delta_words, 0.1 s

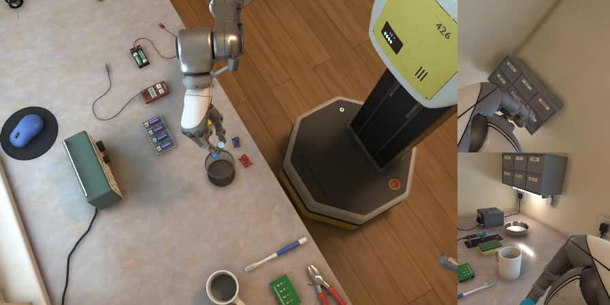R -49 880 330, 39 86 -32, -45 -13 -88, 4, tips 16 36 134, 17 63 135, 7 49 68, -11 46 60. L 263 552 -22, -94 25 23, 22 -7 97, 104, tips 9 10 133, 25 -112 135, 6 -113 135, -11 -113 131. Camera 1864, -3 94 33, 100 3 0

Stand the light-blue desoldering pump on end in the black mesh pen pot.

R left 9 down 14 away 1 cw 5 tipright 8 close 4t505534485i506468483m500500500r500499501 L right 0 tipaway 0
